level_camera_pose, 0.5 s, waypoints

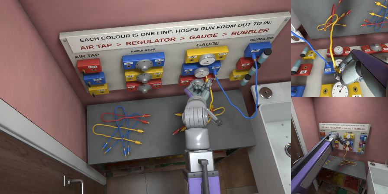R 239 884 442, 55 3 83, -35 91 20, 0, tips 16 38 122, 16 62 122, 7 32 70, -8 28 65, -17 31 56. Base. Camera 1277, 0 92 40, 100 0 0
R560721361555503583465591520000t500500500i500500500m500500500r500500500l500500500 B500500500

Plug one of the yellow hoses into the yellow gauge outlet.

R551691361559492580487597519001t503525488i505473490r500500499l500500501
